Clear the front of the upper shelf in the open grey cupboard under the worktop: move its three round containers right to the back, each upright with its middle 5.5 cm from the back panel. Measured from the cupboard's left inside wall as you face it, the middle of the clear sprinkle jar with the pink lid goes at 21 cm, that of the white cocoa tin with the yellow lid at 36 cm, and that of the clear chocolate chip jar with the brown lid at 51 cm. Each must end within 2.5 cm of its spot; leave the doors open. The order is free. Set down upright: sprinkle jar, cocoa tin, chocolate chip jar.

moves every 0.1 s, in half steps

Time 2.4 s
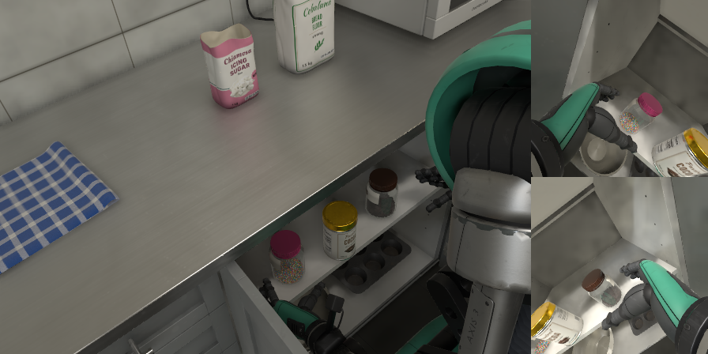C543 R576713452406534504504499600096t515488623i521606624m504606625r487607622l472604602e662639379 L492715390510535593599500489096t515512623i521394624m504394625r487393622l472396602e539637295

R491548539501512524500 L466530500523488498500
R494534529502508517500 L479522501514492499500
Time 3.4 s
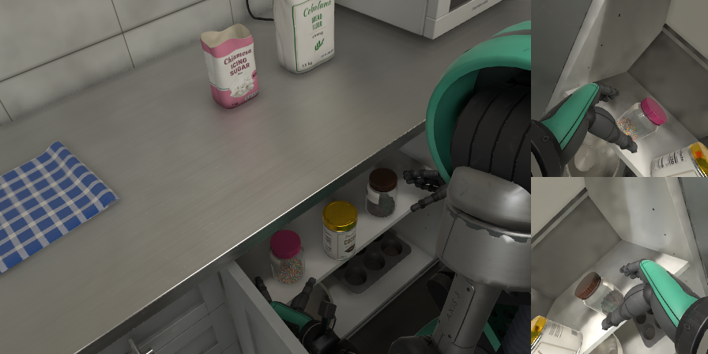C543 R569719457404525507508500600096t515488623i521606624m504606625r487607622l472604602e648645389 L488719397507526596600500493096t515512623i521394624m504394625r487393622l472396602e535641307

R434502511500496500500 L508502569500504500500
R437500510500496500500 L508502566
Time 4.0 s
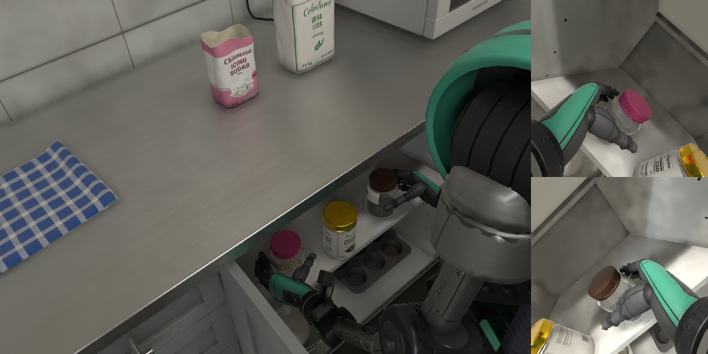C543 R553719459403525504504500600096t515488623i521606624m504606625r487607622l472604602e637646394 L490719413508526596600500492096t515512623i521394624m504394625r487393622l472396602e535644319

hold
hold
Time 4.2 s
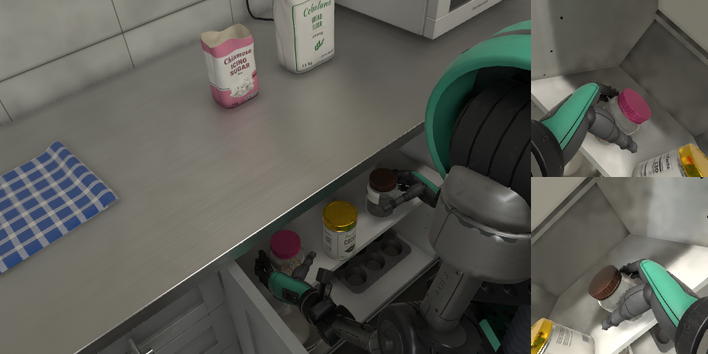C543 R553719459403526504504500600096t515488623i521606624m504606625r487607622l472604602e637646395 L490719413509526596600500491096t515512623i521394624m504394625r487393622l472396602e535644320

R500498500
Lm500501500r500501500
Rt500506501i500494501m500494500r500494500l500496502 Lt500494501i500506501m500506500r500506500l500504502
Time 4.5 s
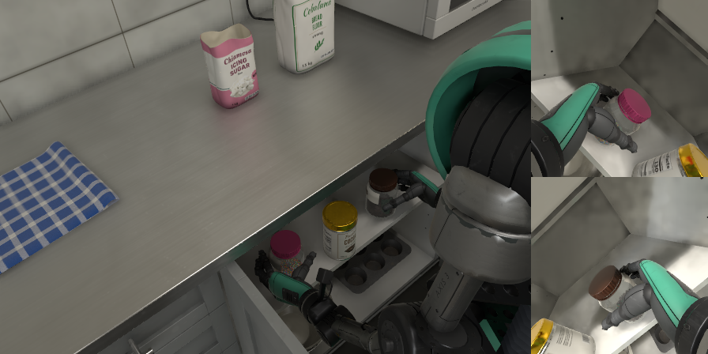C543 R553719459403526504504500600096t515488623i521606624m504606625r487607622l472604602e637646394 L490719413509526596600500491096t515512623i521394624m504394625r487393622l472396602e535644320

Rt500511501i500489501m500488500r500488500l500491504 Lt500489501i500511501m500512500r500512500l500509504
Rt500512501i500488501m500488500r500488500 Lt500488501i500512501m500512500r500512500
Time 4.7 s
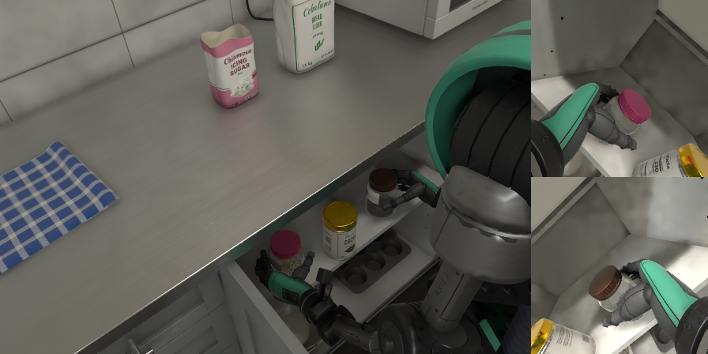C543 R553719459403526504504500600090t515494624i521599625m504600625r488600622l472600605e637646394 L490719413509526596600500491090t515506624i521401625m504400625r488400622l472400605e535644320

Rt500513500i500488500m500488500r500488500 Lt500487500i500512500m500512500r500512500
Rt500512500i500489500m500488500r500488500l501495503 Lt500488500i500511500m500512500r500512500l501505503
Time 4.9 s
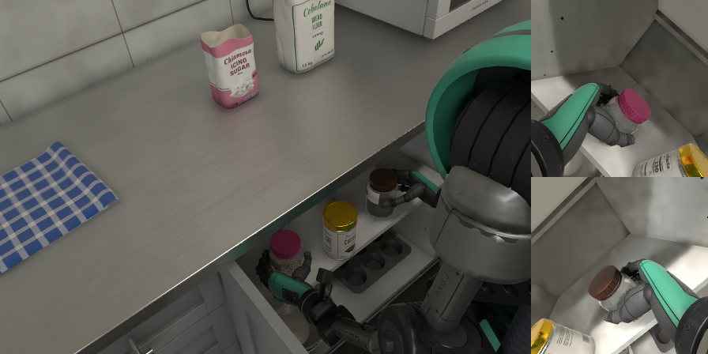C543 R553719459403526504504500600076t515501624i521592626m504593625r488593622l472596606e637646394 L490719413509526596600500491075t515498624i521408626m504408625r488408622l472404606e535644320

Rt500502500i500501500m500501500r500496500l501495503 Lt500497500i500501500m500501500r500505500l501506503
Rt500515501i500496501m500501500 Lt500484501i500504501m500501500r500501500
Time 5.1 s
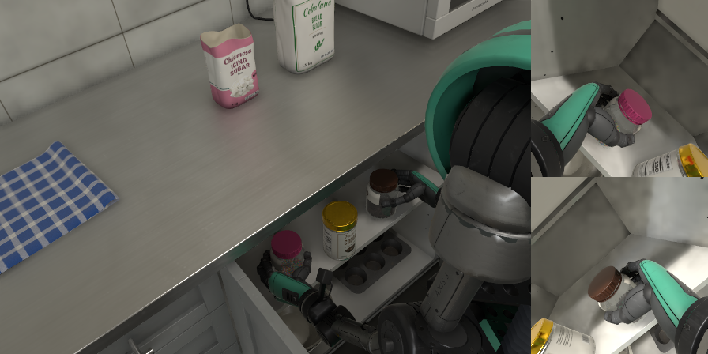C543 R553719459403526504504500600074t515501624i521590625m504590625r487589622l472593608e637646394 L490719413509526596600500491074t516500624i521411625m504411625r487411622l472407608e535644320

Rt501527500i500491501m500498500r500499500 Lt500472499i500509500m500502499r500502500
Rt501530498i499486500m500494499r500497500 Lt500469498i500513500m500506499
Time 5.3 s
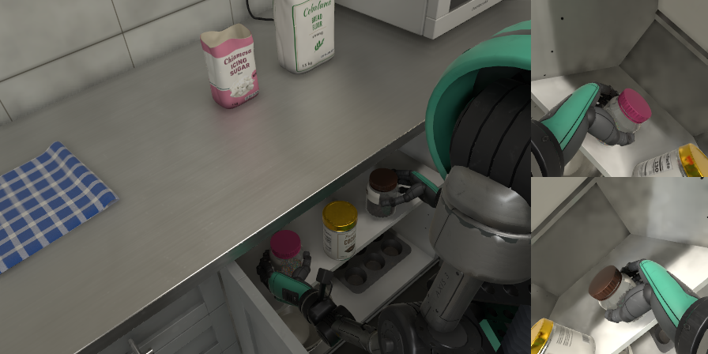C543 R553719459403526504504500600072t516504625i521592626m504592625r487591622l473589609e637646394 L490719413509526596600500491072t516496625i521409626m504409625r487409622l473410609e535644320

Rt501528497i499483500m500490499 Lt501470497i499516500m500509499
R498490509l499500500 L492490509i499517500m500510500l500502500
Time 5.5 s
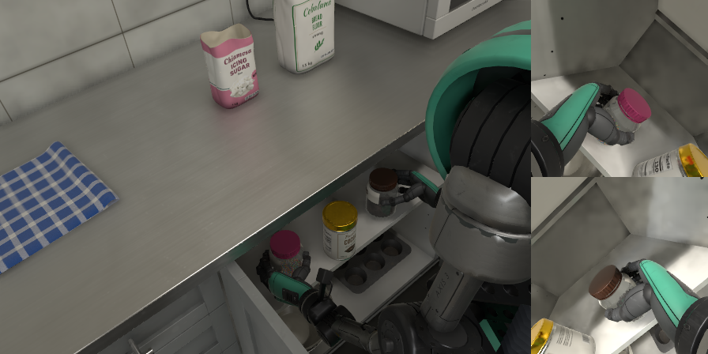C543 R553719459403526504504500600071t516505625i521592626m504592625r487591622l473589609e637646394 L490719413509526596600500491072t516496625i521409626m504409625r487409621l473410609e535644320

R495476525 L481476523500502500500t500470497
R492470538i500483500r501495500 L471470535
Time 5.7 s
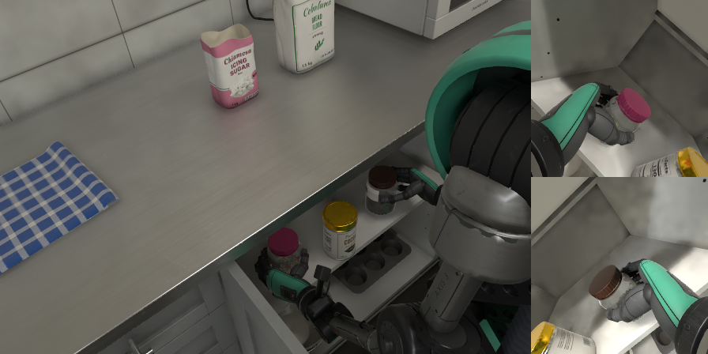C543 R553717461403526504505500600071t516505625i520592626m504592625r487591622l473588610e638646395 L488717415509526596600500491071t516496625i520409626m504409625r487409621l473412609e534644319

R494478542501502498500 L468476539502502501500
R495488532 L476486529502502501500
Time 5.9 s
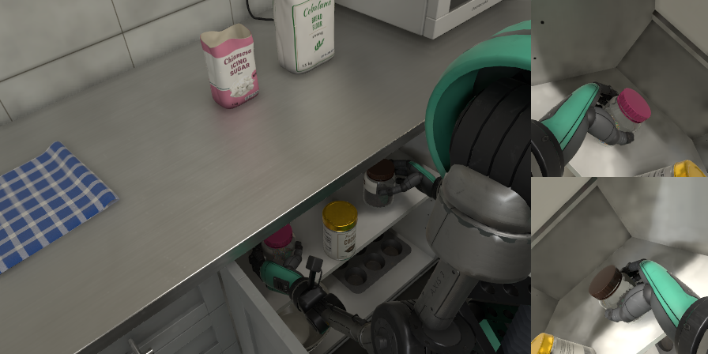C543 R552714466404526505505500600071t516505625i521592626m504591625r487591622l473587610e638646396 L485715419510526596599500490071t515496625i520409626m504409625r487409621l473412609e532644321

R497494516
Rt499528498
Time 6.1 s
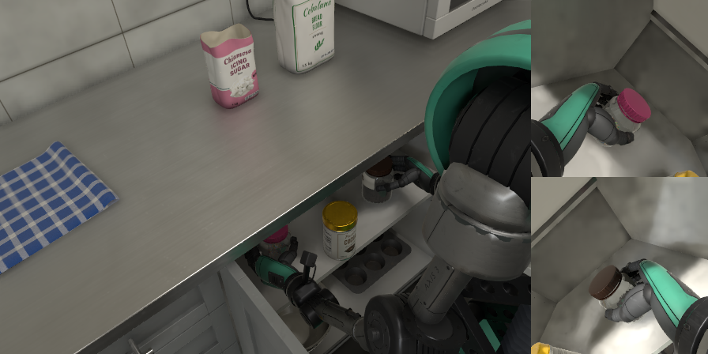C543 R551714468404526505505500600071t516505625i521592626m504591625r487591621l473587610e638646397 L483714421510526596599500489071t515496625i520409626m504409625r487409621l473412609e531643323

hold
hold
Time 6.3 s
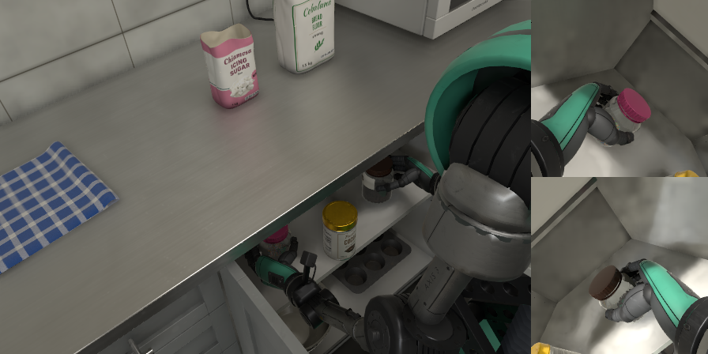C543 R551714468404526505505500600071t515505625i521591626m504591625r487591621l473587610e638646397 L484714420510526596599500489071t515496625i520409626m504409625r487409621l473412609e531643323

hold
hold
R500498500e501506496 L500498500e501506493
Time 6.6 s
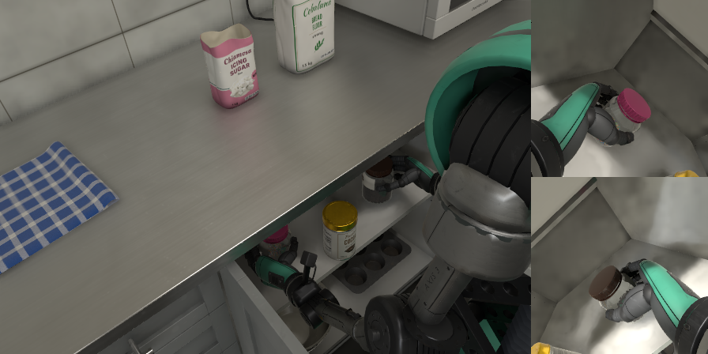C543 R551714468404526505505500600071t514505625i521591626m504591625r487591621l473588610e638646397 L484714421510526596599500489071t515496625i520409626m504409625r487409621l473412609e531643323

Re505510491 Le503510487
R500498500e512516489 Le502516481
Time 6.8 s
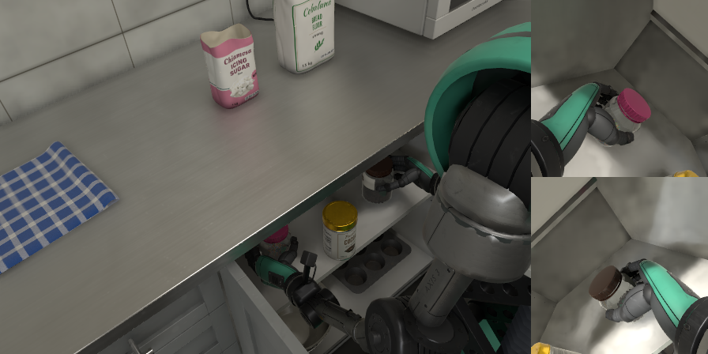C543 R552714468404526505505500600071t514505625i521591626m504591625r487591621l473588610e638647396 L484714421510526596599500489071t515496625i520409626m504409625r487409621l473412609e531644322

Rt502528497m501492500e515518489 Le504518480
R500496500500500503500e517522488 L499498502e505522475
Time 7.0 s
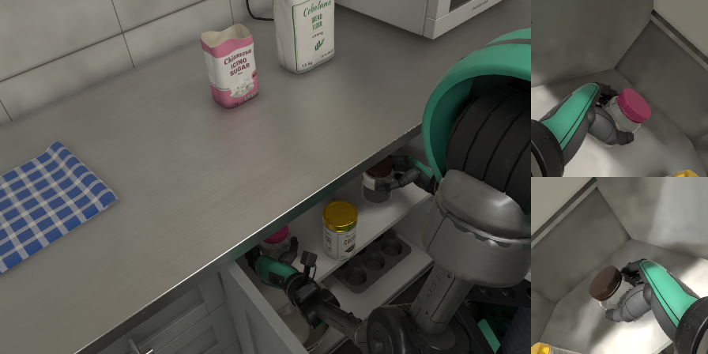C543 R551714468404526505505500600071t514505625i521591626m504591625r488591621l472588610e640648395 L484714421510526596599500489071t515496625i520409626m504409625r487409621l473412609e532646320

Re519526487 Le508526475
Re520528485 Le509528474
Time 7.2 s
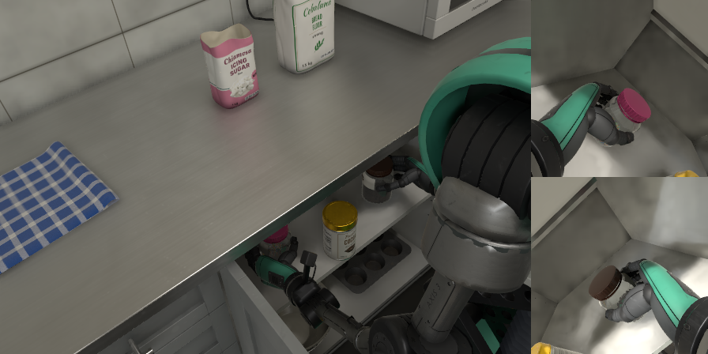C543 R552714468403525505505500600071t515505625i521591626m504591625r488591621l472588610e642651394 L484714421510526596599500489071t515496625i520409626m504409625r487409621l473412609e532649317

R499496502e520530485 L498496499e510530472
Re521532487 Le512532473
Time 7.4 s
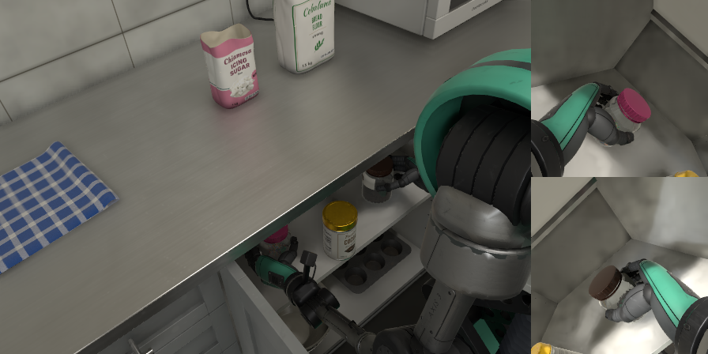C543 R552714468403525505505500600071t515505625i521591626m504591625r488591621l472588610e644654392 L484714421510526596599500489071t515496625i520409626m504409625r487409621l473412609e533652315

Re523534485 Lt499470497i500516500m501509499r501505500e513536475
Re523536485 Le515538476
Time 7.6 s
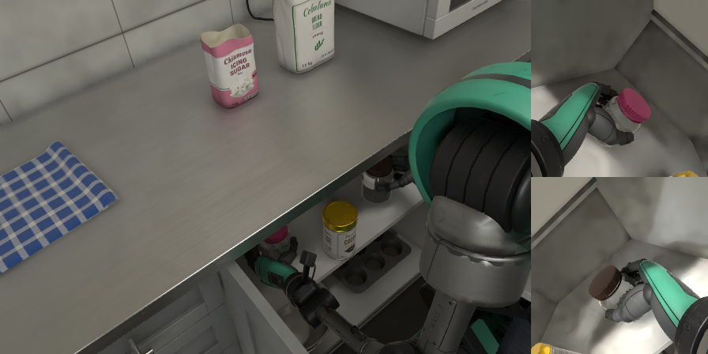C543 R551713468403525505505500600071t515505625i521591626m504591625r488591621l472588610e646657391 L484714421510526596599500489071t515496625i520409626m504409625r487409621l473412609e535655312

Re524538486 L497498500e516540477
Re523538488 Le518542478
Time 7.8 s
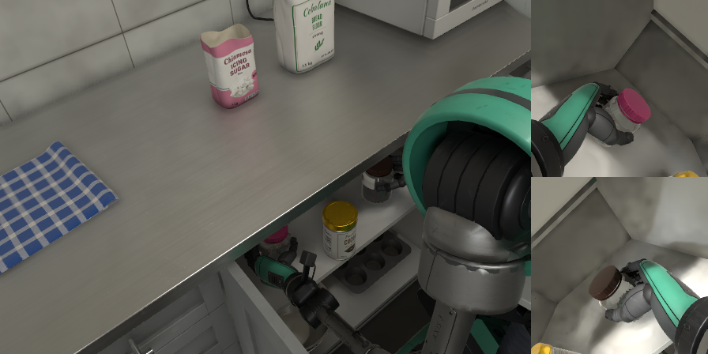C543 R551714468403526505505500600071t515505625i521591626m504591625r488591621l472588610e648661390 L484714421510526596599500489071t514496625i521410626m504409625r487409621l473412609e536659310

Re522538489 Le519542480
Re520538491 Le520542482
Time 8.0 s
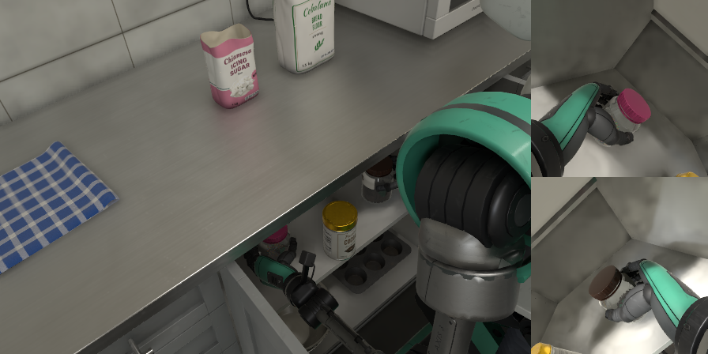C543 R551714468403526505505500600071t515505625i521591626m504591625r488591621l472588610e650665389 L484714421511526596599500489071t514496625i521410626m504409625r487409621l473412609e538663308

R500496500e519538492 Le520542485
Re518538494 Le521542487
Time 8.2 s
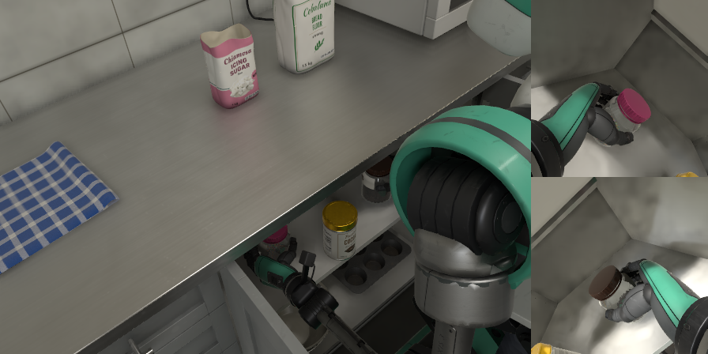C543 R551713468403526505505500600071t515505625i521591626m504591625r488591621l472588610e652669388 L484714421511526596599500489071t514496625i521410626m504409625r487409621l473412609e540668306

Re518538494 Le522542489
Re517538496 Le522542492
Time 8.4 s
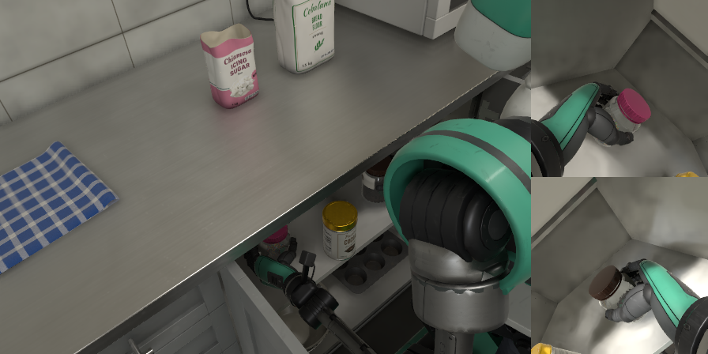C543 R551713468403526505505500600071t515505625i521591626m504591625r488591621l472588610e654673387 L484714421510526596599500489071t514496625i521410626m504409625r487409621l473412609e543672305

Re515538497 Lt501470497e522542495
Re515538497 Le524542496
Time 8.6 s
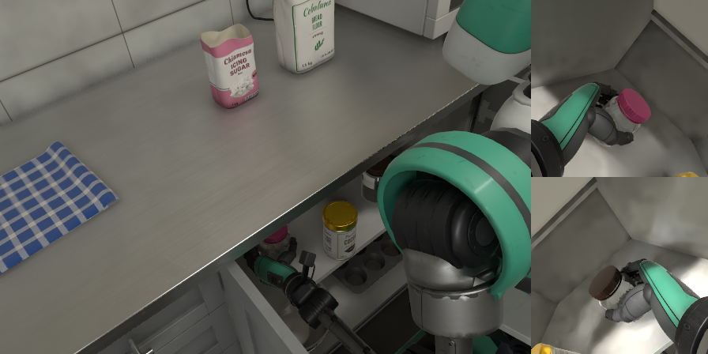C543 R552713468403526505506500600071t515505625i521591626m504591625r488591621l472588610e656677387 L484714421511526596599501489071t514496625i521410626m504409625r487409621l473412609e545676304

Re514538499 L500500500e523542498
Re514538499 Le520542498
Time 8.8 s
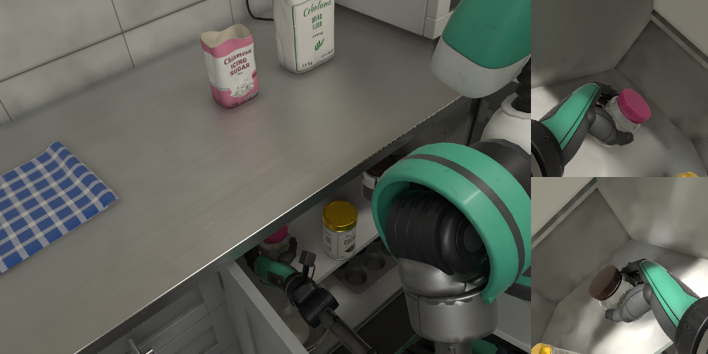C543 R552713468403526505506500600071t515505625i521591626m504591625r488591621l472588610e657681386 L484714421510526596599501489071t514496625i521410626m504409625r487409621l473412609e548681304

Re513538500 Le522542502
Re510538500 Le523542503
